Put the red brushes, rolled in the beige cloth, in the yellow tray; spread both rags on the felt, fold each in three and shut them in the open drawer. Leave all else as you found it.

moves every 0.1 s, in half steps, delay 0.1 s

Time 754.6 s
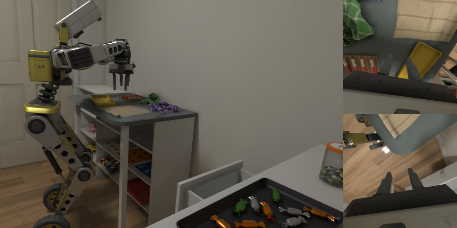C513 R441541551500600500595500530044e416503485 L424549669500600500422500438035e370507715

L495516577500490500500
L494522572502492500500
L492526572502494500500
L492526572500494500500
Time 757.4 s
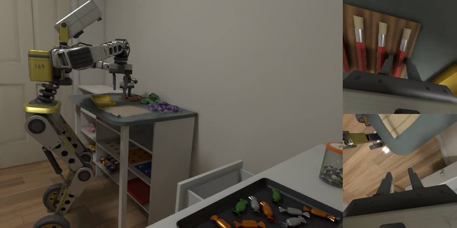C513 R441541551500600500595500530044e416502485 L420581717500600500433500425033e349515722

hold
hold
L500500500500500500493
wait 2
L500484500
L498470500
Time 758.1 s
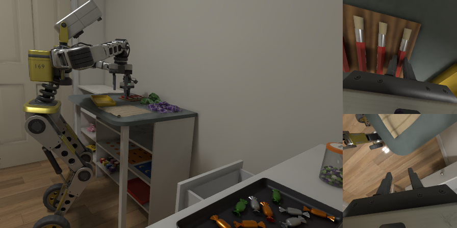C513 R441541551500600500595500530044e416502485 L420581717500600500433500425017e349515722

L500462502
L498464498500500502500
L498466479
L499466459
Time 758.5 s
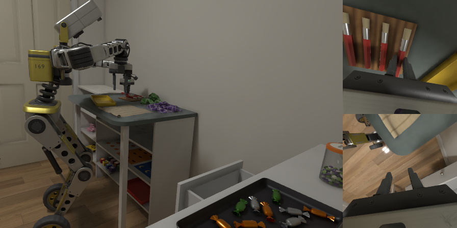C513 R441541551500600500595500530044e416502485 L420573716500600500433500425017e348513723

L499464449
L498464446
L498466446
L500468445
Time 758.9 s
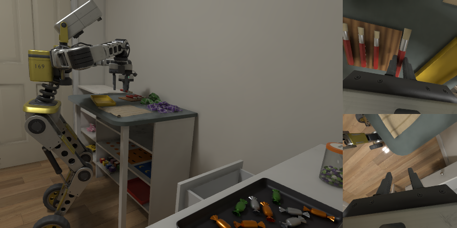C513 R441541551500600500595500530044e416502485 L419565705500600500433500425017e349512723

L512480437500502500500e530488494
L522492429e541494491
L529500424500502500500
L529502424498502500500
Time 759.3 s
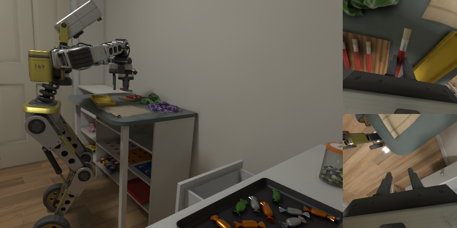C513 R441541551500600500595500530044e416503485 L422562691500600500433500426017e355510721

L529500424498504500500
L529500424
L529500424500502500500
L529500426500502500500
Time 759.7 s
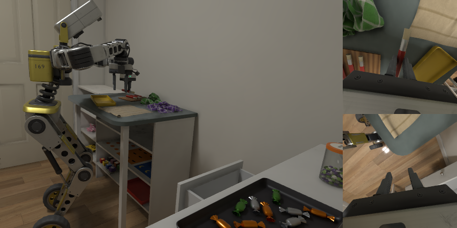C513 R441541551500600500595500530044e416503485 L429562675500600500431500427017e368512717

L527500426
L527500424500502500500e558496460
L529500424
L529502424498504500500
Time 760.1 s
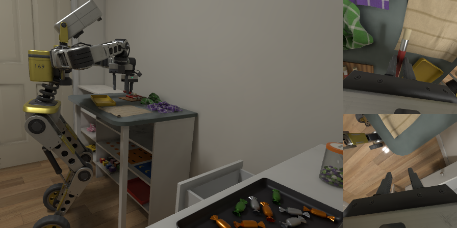C513 R441540551500600500595500530044e416502485 L435562659499600500430500428017e380512709

L520514427
L512524427500502498500
L508530426
L508532426
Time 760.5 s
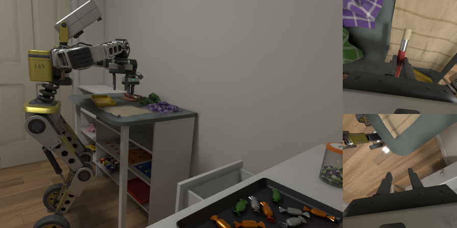C513 R441541551500600500595500530044e416502485 L439565643500600500429500430017e391514699

L510532426498502500500
L507534430
L504546452500502500500e521518462
L501556476
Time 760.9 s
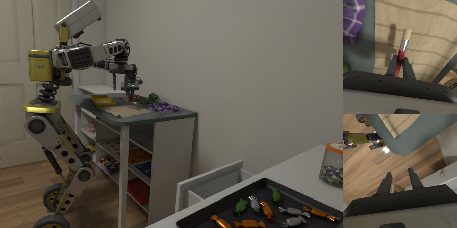C513 R441541551500600500595500530044e416502485 L440573628500600500428500431017e398518688

L499548494
L498532498
L500514500
L500504500
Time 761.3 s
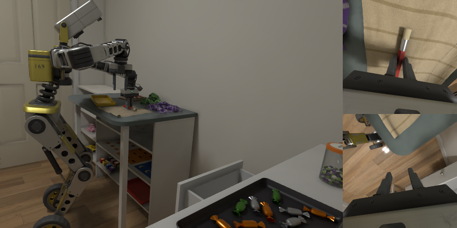C513 R441541551500600500595500530044e416503485 L440582626500600500428500431017e399522685

hold
hold
L500500500500500500510
L500500500500500500505
hold
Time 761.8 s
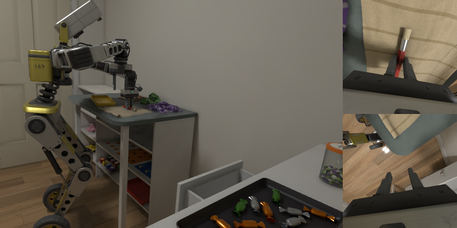C513 R441541551500600500595500530044e416503485 L440582626500600500428500431027e399523685

hold
L500492500
L500480500
L500472500
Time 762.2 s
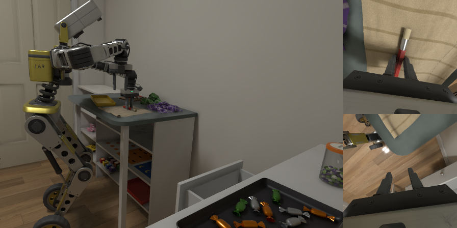C513 R441541551500600500595500530044e416503485 L440581626500600500428500431022e399522685

L500472500
L499466516500498500506
L499452541
L499444561500498500508
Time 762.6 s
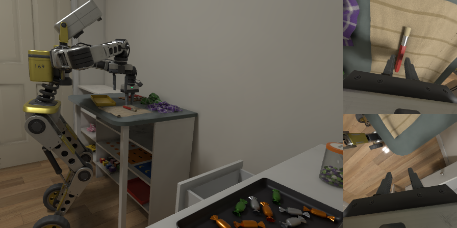C513 R441541551500600500595500530044e416503485 L440574629500600500429500430028e399520687

L499442567
L496454573500498500500
L488478581e457480554
L485496589502498500500
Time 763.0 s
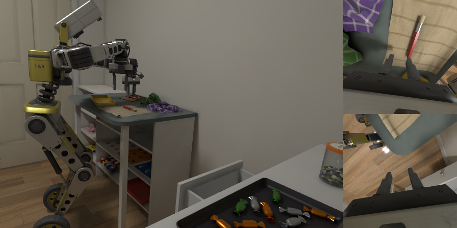C513 R441541551500600500595500530044e416503485 L440563644500600500429500429034e393514696

L482500590502498500500
L482498590500498500500
L482498592500498502500
L484500593500496502500
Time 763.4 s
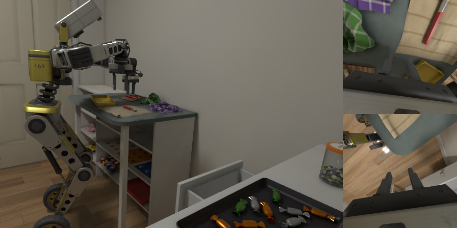C513 R441541551500600500595500530044e416502485 L436562663500600500430500428034e381512708

L484500591
L484498591
L482498592502498500500
L482498592
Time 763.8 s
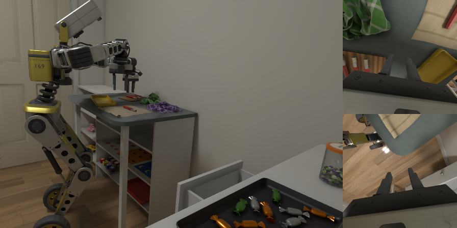C513 R441541551500600500595500530044e416502485 L432562680500600500431499427034e370512715

L482498592500498500500e454486521
L484498591500498500500e457488517
L484498591
L488506583500498500500
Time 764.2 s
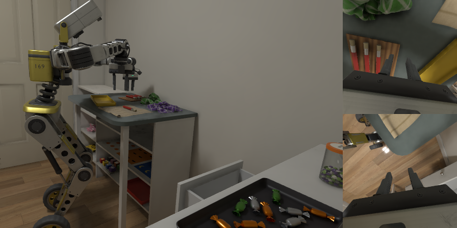C513 R441540551500600500595500530044e416502485 L428562702500600500433500426034e359510720

L494522566
L500532555
L503536552
L503536552
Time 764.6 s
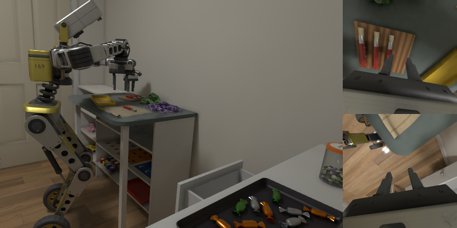C513 R441541551500600500595500530044e416502485 L427567717500600499433499426034e355511721

L503534552
L502534539
L502534519
L501534504
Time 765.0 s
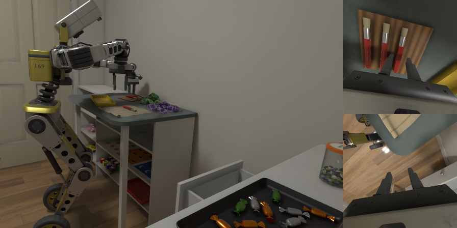C513 R441541551500600500595500530044e416502485 L427574726500600499433499426034e356514721

L500534500
L498528500
hold
L500502500
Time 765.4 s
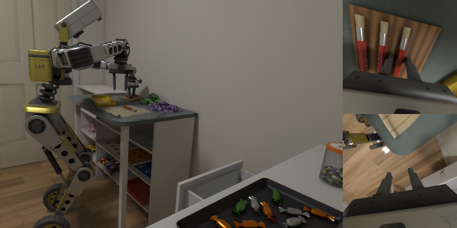C513 R441541551500600500595500530044e416502485 L427581726500600500433499426034e356516720

hold
L500498500500500500476
hold
L500500500
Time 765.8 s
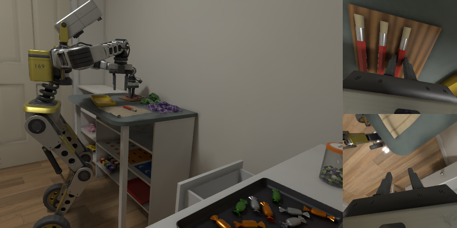C513 R441541551500600500595500530044e416502485 L427580726500600500433499426017e356516720

hold
hold
L500500500500500500493
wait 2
L502486500
L502472500502498498500
L502464500
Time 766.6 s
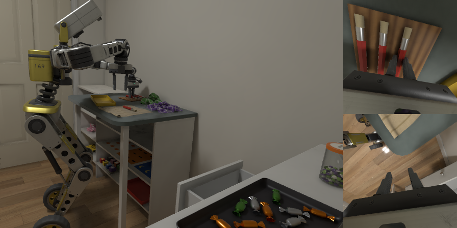C513 R441541551500600500595500530044e416502485 L427580726499600500433499426017e356516720

L501464496
L499466477e495480503
L499466457
L497466448
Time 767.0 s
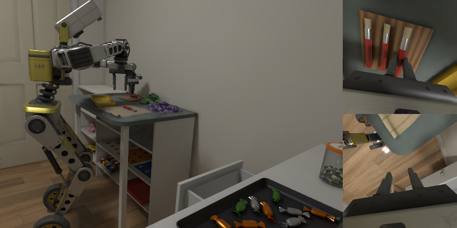C513 R441541551500600500595500530044e416502485 L428572724500600501434501425017e355513721

L498464446498502500500
L499464449
L500468445
L507480432
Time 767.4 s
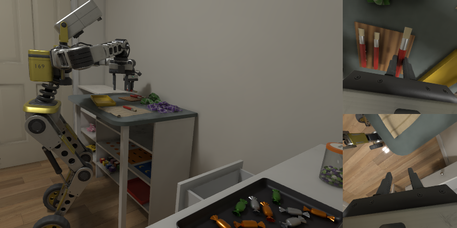C513 R441541551500600500595500530044e416502485 L427564713501600500433501426017e355511721

L512494417500502502500
L515500411
L516502409500502500500
L518500410e545500481
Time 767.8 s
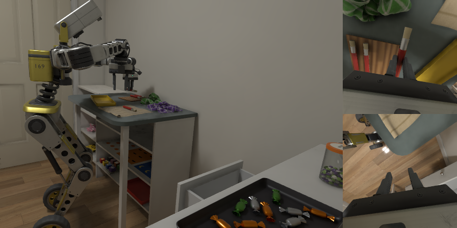C513 R441541551500600500595500530044e416502485 L429562697500600501433500426017e361511719

L518500410500504500500e548500478
L518500410e553500473
L516502409498502500500
L515500411498502500500
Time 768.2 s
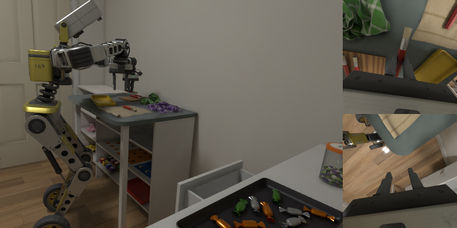C513 R441540551500600500595500530044e416502485 L433562677500600501431501427017e372511714

L515500411
L515500411500504500500
L515502411
L507510420
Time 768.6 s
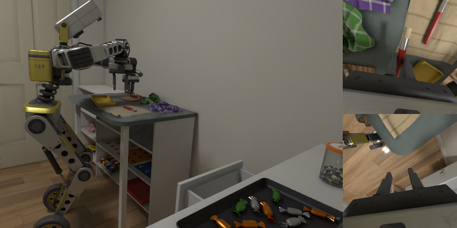C513 R441541551500600500595500530044e416502485 L437562658500600500430500429017e383513706

L497520430
L492524435500502500500e527506469
L494524435
L494522433
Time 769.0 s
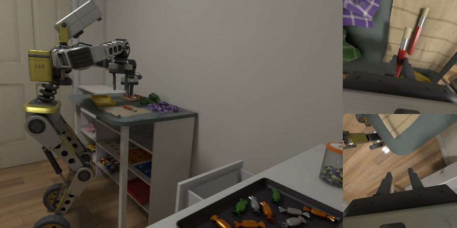C513 R441541551500600500595500530044e416502485 L437566642500600501429501429017e391514698

L494524433498502500500
L494522433
L493526437
L495542456
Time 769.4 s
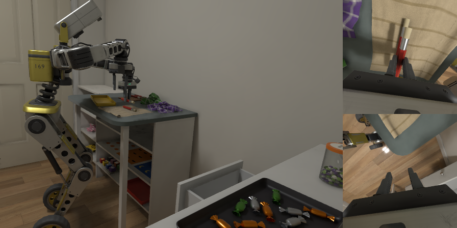C513 R441541551500600500595500530044e416502485 L436571628500600500428500430017e398517689

L498556479
L499548494
L500530498
L500514500
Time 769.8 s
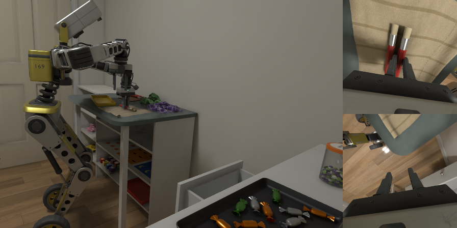C513 R441541551500600500595500530044e416502485 L435579622500600500428500430017e399523684

hold
hold
hold
L500498500500500500510
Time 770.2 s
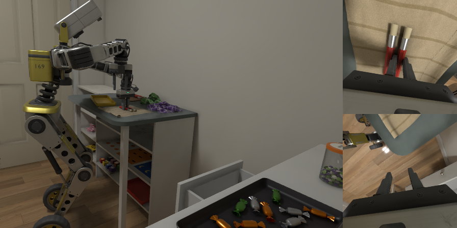C513 R441541551500600500595500530044e416502485 L435582622501600500428500430017e399524684

L500500500500500500505
L500500500
hold
L500492500
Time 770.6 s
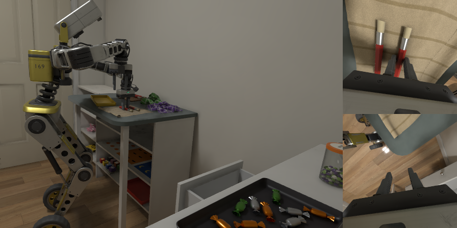C513 R441541551500600500595500530044e416502485 L435582622501600500428500430022e399524684

L500480500
L500472500
L500470502502502500500
L499464516502502500506
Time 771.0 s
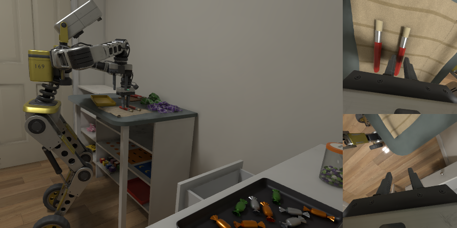C513 R441541551500600500595500530044e416502485 L435578622501600500428500430022e399522685

L499452541500500502500
L499444561500498500506e477464548
L500442566500496500500
L499454569
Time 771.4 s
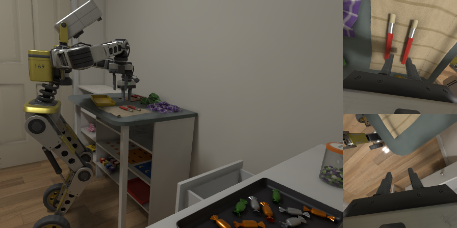C513 R441541551500600500595500530044e416502485 L435567631500600501428501430034e397517690

L499476578
L500494584500498500500
L501500586
L500500584
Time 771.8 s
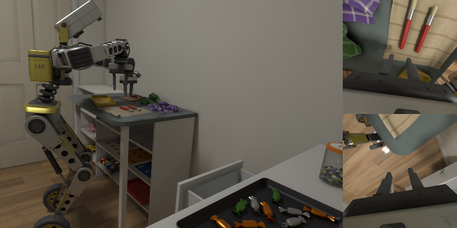C513 R441541551500600500595500530044e416502485 L435563648500600500430500429034e389513701

L500498584
L500498584500498500500
L501498586e458488532
L501498586502498500500
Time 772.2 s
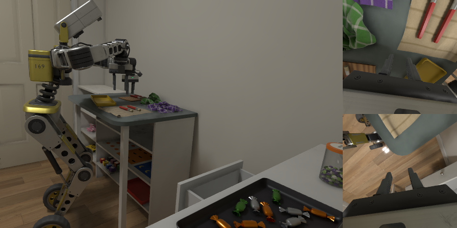C513 R441541551500600500595500530044e416502485 L435562666500600500430500428034e379513710

L502498584502498500500
L500498584
L499498586500498500500
L500498584
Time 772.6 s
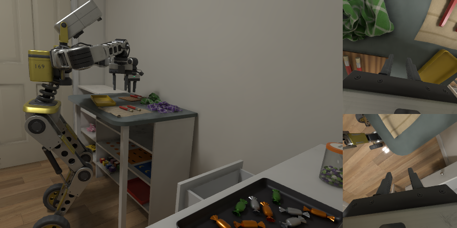C513 R441541551500600500595500530044e416503485 L435562684500600500431500428034e371511715

L502500584500498500500
L502500584
L500498584500498500500
L499498586
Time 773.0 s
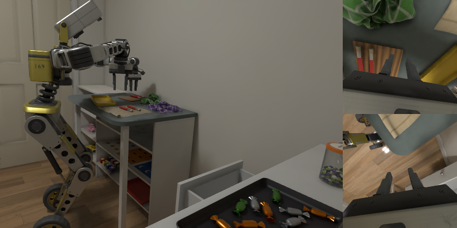C513 R441541551500600500595500530044e416503485 L435562702500600500432500427034e365511718

L501498586502498500500e491490504
L501506578
L502520564
L502532554
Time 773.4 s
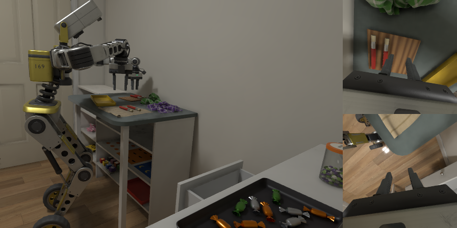C513 R441541551500600500595500530044e416503485 L435562720500600500433500426034e363510719

L503536552
L503536552
L503534552
L502534539500498498500
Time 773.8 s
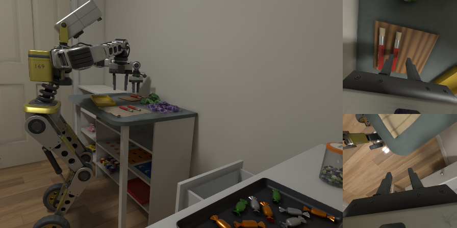C513 R441541551500600500595500530044e416503485 L435570731500600500433500426034e364513718

L502534519
L501534504
L500534500
L500526500
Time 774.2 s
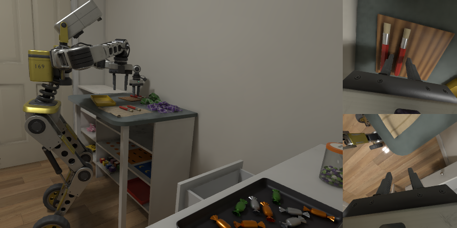C513 R441541551500600500595500530044e416503485 L435577735500600500433500426034e366516717

L500514500
hold
hold
L500498500500500500476
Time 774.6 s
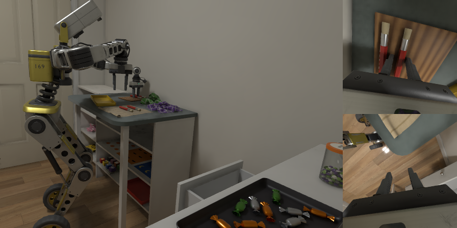C513 R441541551500600500595500530044e416503485 L435580735500600500433501426034e366517717

hold
hold
L500500500
L500500500500500500493
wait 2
L500488500
L498474500
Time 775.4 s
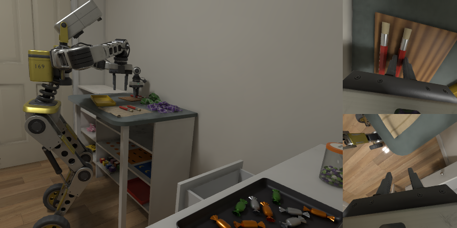C513 R441541551500600500595500530044e416503485 L435580735500600500433501426017e366517717

L498466500500500502500
L498468498
L498468479
L497466458e486484507
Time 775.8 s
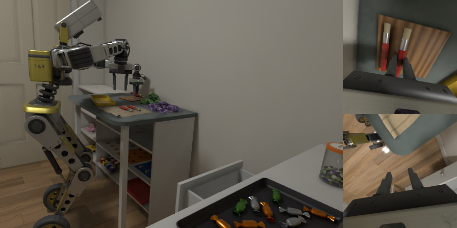C513 R441541551500600500595500530044e416503485 L435573734499600500433500426017e366515717

L497464448e486478507
L498464446e493486505
L497466448e495490503
L498468446498502500500
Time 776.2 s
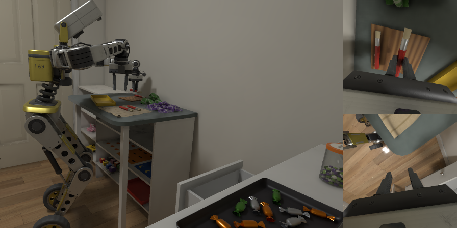C513 R441541551500600500595500530044e416502485 L435565723500600501433500426017e363511719

L501480433
L504492419
L505500411500502502500
L503500411
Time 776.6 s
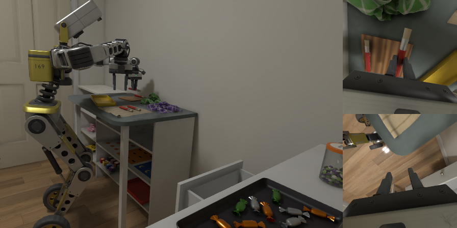C513 R440541551500600500595500530044e416502485 L435562711500600500433500426017e363511719

L503502411500502500500
L503502411e523498489
L503500411500502500500
L503498413498502500500
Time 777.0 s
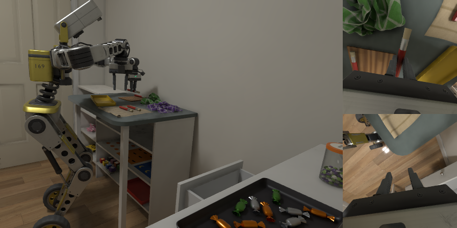C513 R441540551500600500595500530044e416502485 L436562689500600501432500427017e368511716

L503500413498504500500
L503500411
L503500411
L503500411500502500500
